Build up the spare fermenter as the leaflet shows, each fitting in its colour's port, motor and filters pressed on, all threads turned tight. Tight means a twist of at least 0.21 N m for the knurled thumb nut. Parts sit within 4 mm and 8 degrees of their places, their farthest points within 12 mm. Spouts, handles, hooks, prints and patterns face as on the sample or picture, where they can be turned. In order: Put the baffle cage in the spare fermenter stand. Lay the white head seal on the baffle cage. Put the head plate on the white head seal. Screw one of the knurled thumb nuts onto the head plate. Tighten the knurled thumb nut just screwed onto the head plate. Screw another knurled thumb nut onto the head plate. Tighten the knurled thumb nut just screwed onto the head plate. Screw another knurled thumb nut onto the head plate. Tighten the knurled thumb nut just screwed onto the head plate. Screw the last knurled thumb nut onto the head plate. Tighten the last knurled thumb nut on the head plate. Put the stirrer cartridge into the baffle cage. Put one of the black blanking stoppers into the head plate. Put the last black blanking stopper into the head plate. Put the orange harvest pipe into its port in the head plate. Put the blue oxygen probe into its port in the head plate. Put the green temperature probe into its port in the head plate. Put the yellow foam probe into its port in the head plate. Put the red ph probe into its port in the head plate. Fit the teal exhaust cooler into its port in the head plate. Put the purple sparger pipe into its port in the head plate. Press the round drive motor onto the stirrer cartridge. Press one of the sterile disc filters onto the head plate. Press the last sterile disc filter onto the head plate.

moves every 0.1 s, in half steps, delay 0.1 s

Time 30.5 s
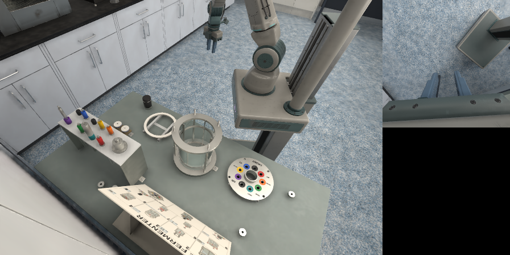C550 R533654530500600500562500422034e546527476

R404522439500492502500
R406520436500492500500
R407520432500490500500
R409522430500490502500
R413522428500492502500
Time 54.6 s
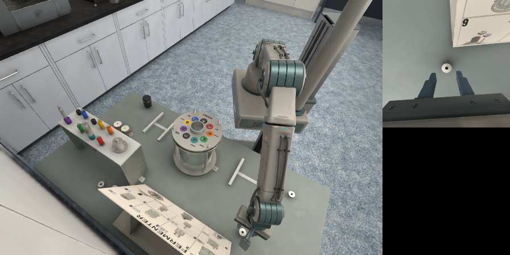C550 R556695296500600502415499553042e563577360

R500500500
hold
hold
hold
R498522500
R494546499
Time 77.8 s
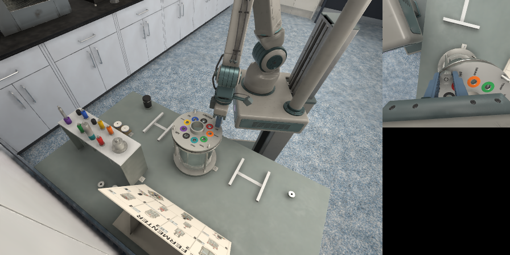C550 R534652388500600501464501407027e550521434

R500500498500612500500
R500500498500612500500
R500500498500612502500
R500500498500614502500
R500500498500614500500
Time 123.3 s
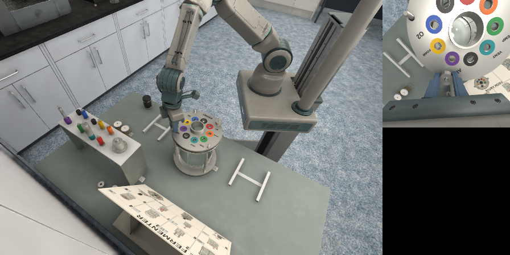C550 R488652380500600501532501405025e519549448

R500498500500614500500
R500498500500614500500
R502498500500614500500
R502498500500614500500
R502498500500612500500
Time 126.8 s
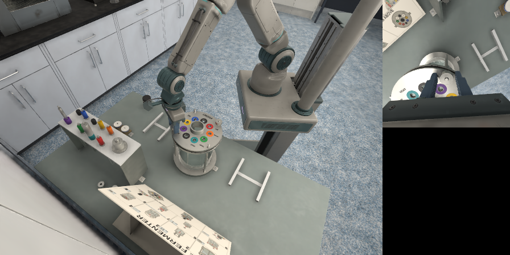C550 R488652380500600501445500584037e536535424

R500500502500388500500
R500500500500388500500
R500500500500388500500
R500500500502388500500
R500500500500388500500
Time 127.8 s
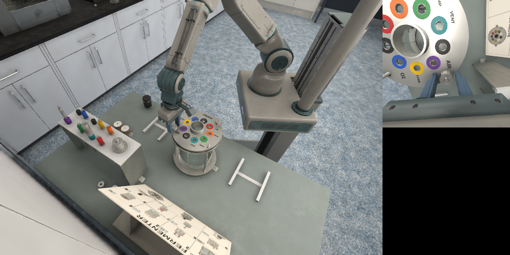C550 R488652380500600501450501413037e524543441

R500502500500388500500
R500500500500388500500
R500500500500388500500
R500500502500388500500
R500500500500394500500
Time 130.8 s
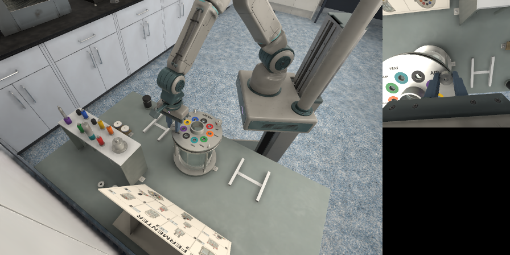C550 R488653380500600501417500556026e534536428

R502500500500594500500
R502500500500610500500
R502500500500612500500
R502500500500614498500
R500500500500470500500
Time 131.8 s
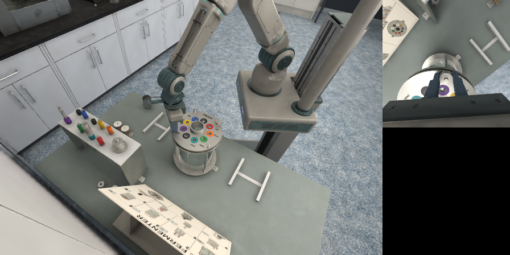C550 R488653380500600501470499595026e538535422

R500500500500514500500
R500500500500518500500
R500500500500516500500
hold
R500500500500506500500
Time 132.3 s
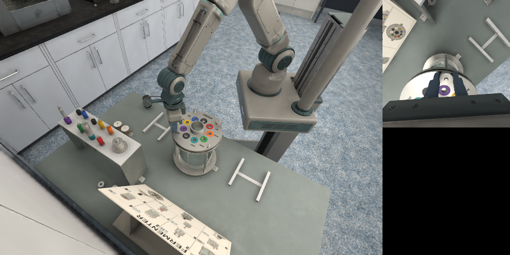C550 R488653380500600501478499597026e538535421

hold
hold
R500500500500504500516
hold
hold
hold
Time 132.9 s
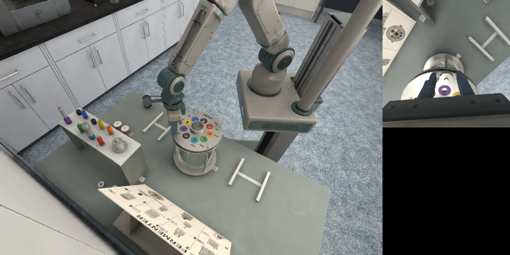C550 R488653380500600501480499598042e538535421

R500488500
R500470500
R500448500
R500432502
R500424502
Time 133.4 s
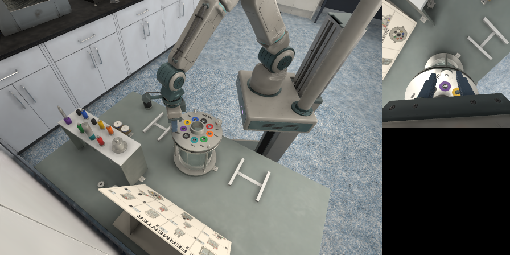C550 R488647380500600501480499598042e541532422

R500424500
R502434500
R500448500
R500468500
hold
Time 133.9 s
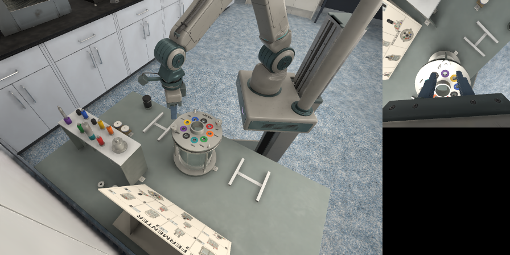C550 R488629380500600501480499598042e548527426

R500498500
hold
hold
B501500497
B504500490
B508500478
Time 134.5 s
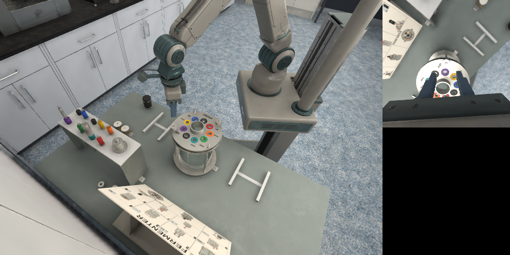C550 R488628380500600501480499598042e549526426

B512500465
R498500504 B517499454
R498500504 B521499445
B524499437
B526498429
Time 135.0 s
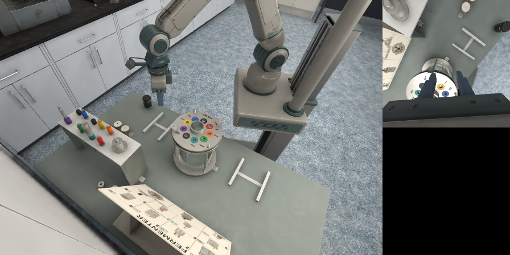C550 R474628396500600501493499600042e540526435

R500500502 B528498422
B530497418
B531497417
B531497415
B531497418
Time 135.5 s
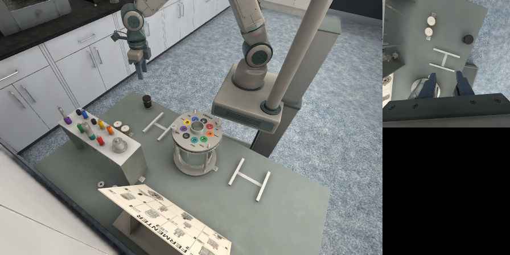C550 R451628438500600501520499598042e525526457

B530497420
B529497425
B527498431
B524498439
B521498447
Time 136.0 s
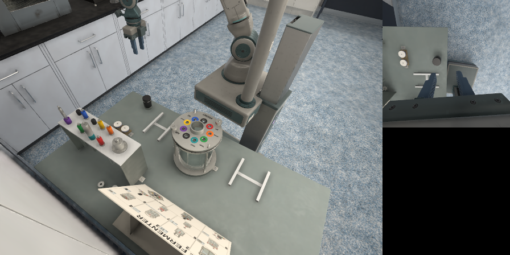C550 R440628486501600501547499588042e516526483

R502498498 B517498455
B513499467
R500498496 B509499478
B504499489
R498500498 B502499498
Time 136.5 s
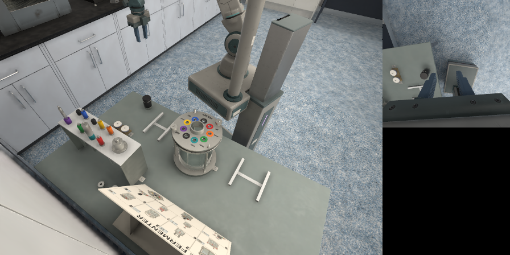C550 R440628511501600501560499580042e515526497

R500500498 B503499507
B507499516
B510499526
B514500536
R500500498 B517500544
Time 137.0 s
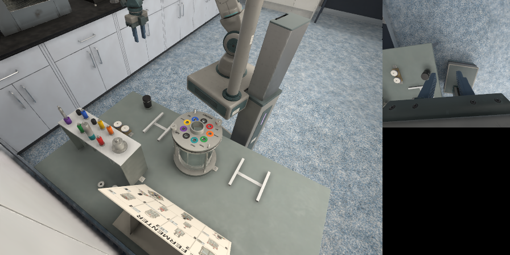C550 R437628509500600501557499582042e512526497

B521500552
B523500559
R500500498 B526501568
B528502576
B531502582
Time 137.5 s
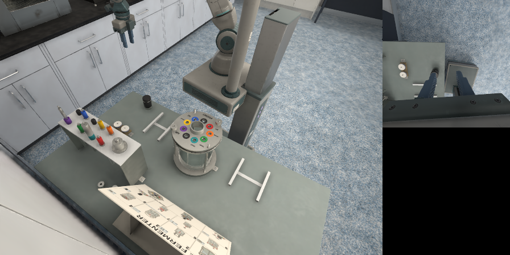C550 R424628493500600501542499591042e500526495

R498500500 B532502585
B534503588
B535503592
R500500498 B536504593
B536504593
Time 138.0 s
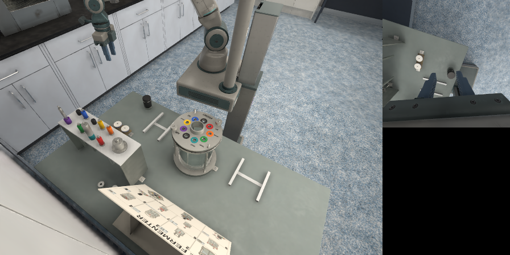C550 R409628462500600501515499599042e482526486

B537504593
B537504590
B536504588
B535504585
B533504580
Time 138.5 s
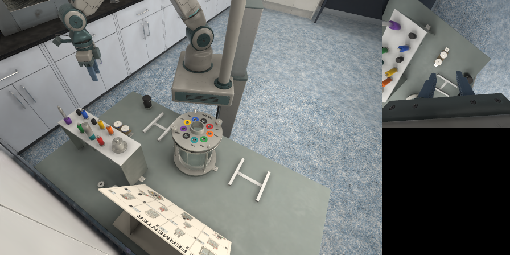C550 R404628424500600501483499599042e466526470

B532504575
B530503569
B528503563
R500500502 B525503557
B522503551
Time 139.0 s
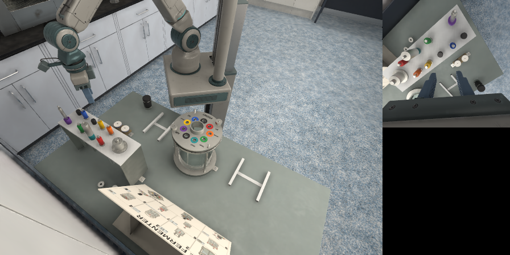C550 R410628392500600501457499590042e457526453

B519502543
B516502535
R498498502 B513502529
B509502522
B505502514
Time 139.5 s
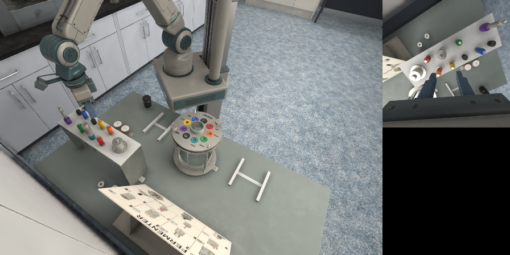C550 R416628375499600501443499582042e453526442

R500500502 B502502507
hold
hold
R506510479503506492500 B500500500
R511520453506512485500
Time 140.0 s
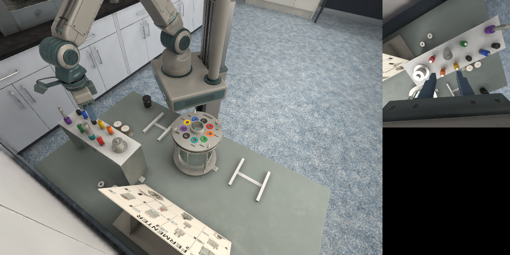C550 R417628373499600501441499581042e453526440

R516534429509518477500
R521540418511520473500
R523548414511522473500
R521558416513522473500
R518566424513520475500
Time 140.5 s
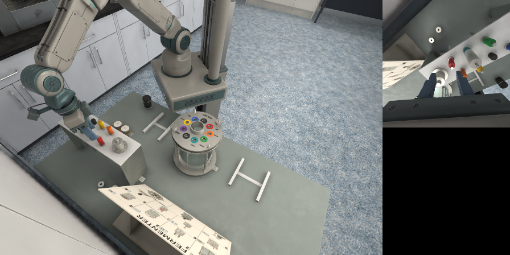C550 R421636355520598507455502589042e443542424

R515572431511518477500
R514582441508514483500
R511592455507510487500
R507598473505506492500
R503602488502504496500
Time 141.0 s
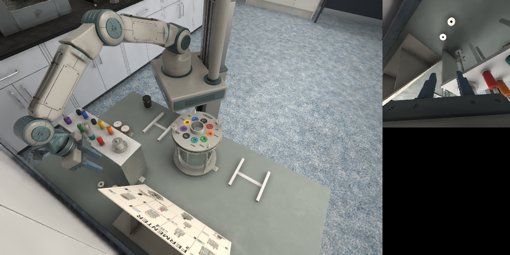C550 R425656338538591513468500595042e436570405

R500602496
R500604498
R500602500
R500594500
R500576500
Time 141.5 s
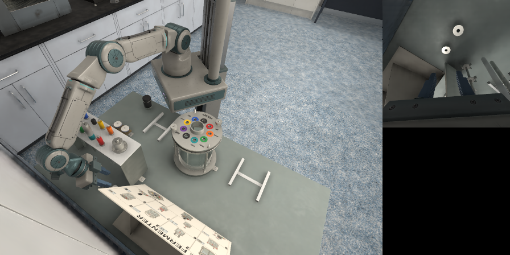C550 R426683337540590514470499595042e433589399

R500556500
R498530500
hold
hold
R500498502
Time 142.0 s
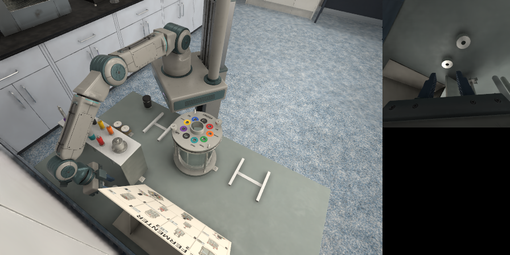C550 R426696336540591514470499595042e433599398

hold
hold
hold
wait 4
R500504502500492500500
R500512504498484502500
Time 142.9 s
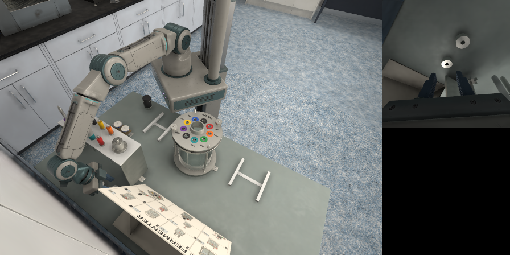C550 R426696337540591514470499595042e433598398

R500528504498484502500
R498542504500490502500
R498548504
R500542500500498500500
R502524500
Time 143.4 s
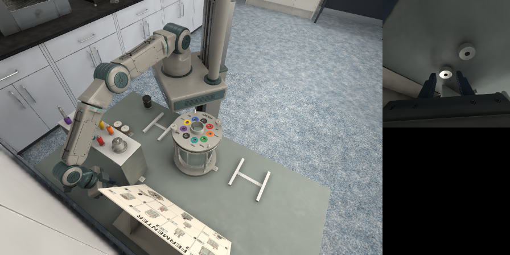C550 R425705337538591517461499592042e434606397

R502510500
hold
hold
R500500500500500500460
R500498500500500500460
R500498500500500500464
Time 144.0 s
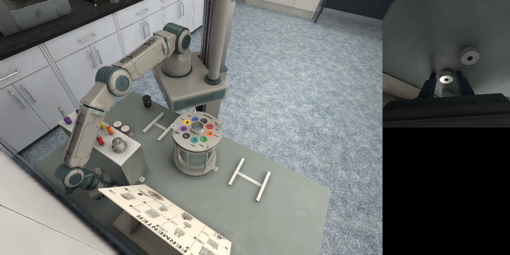C550 R425707337538591517460499592037e435609396

hold
R500496500
R500472500
R500442500
R500412502498498500500
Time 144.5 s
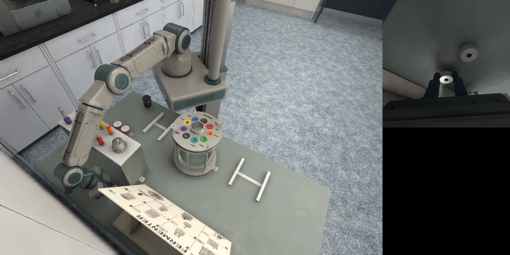C550 R425703337538591517460499592026e435607396

R502396504
R504386504498496500500
R506386505498494500500
R507386507498492500500
R507386507496492500500
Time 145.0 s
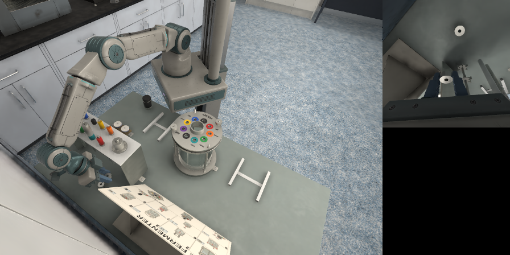C550 R426676338537592516457501590026e435584400

R511386509494490501500
R515388512494486501500
R522392517490476501500e514420540
R532398524486466502500
R544412535479452504500
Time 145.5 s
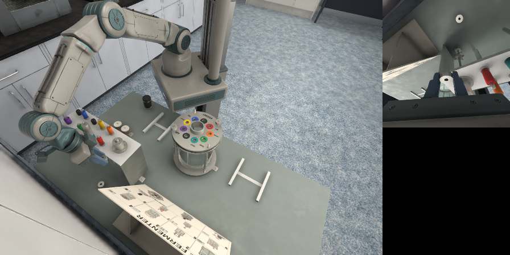C550 R430647341533593514444507582026e438562408

R556430544473440507500
R563460549471432507500
R565484551473428509500
R567500551477426512500
R567502551477424512500
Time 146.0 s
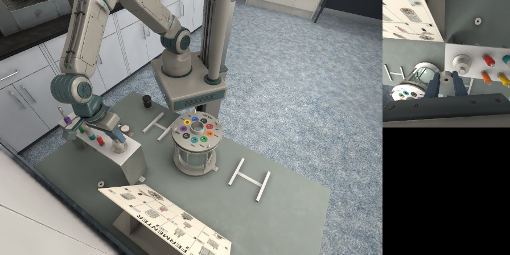C550 R446635353520598507408517535026e446539424

R567502553478424514500
R565502553482424514500
R567502551484424516500
R567502550486424517500
R567502551488424519500
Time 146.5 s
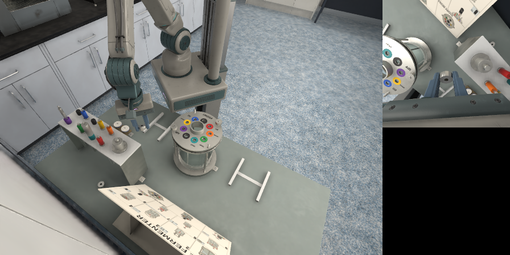C550 R463636367505600499406504465026e456526437

R567502553492424519500
R567502551494424521500
R567500551495424524500
R567500551497426524500
R567500551501426524500
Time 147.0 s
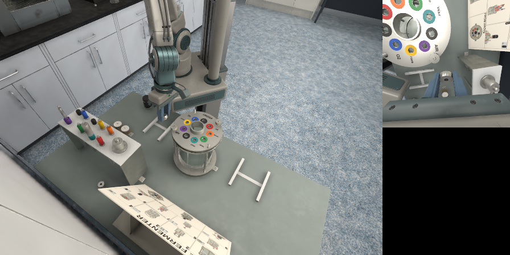C550 R480637381489599490452486414026e469519448

R567502551503426526500
R567502551505426529500
R567502553507426529500
R567502551511428529500
R563508551513432530500
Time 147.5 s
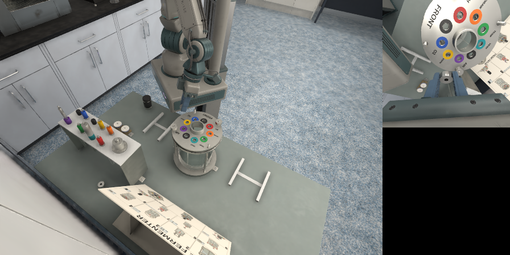C550 R497637394474595482520487403026e481515454

R559518547513438530500
R541534531508458519500
R519542514505480509500e495524431
R504530502502494502500
R500512500
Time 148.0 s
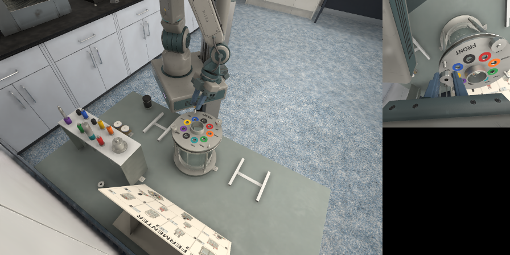C550 R507644402465591478557501418026e484518444

hold
hold
hold
hold
R500502502
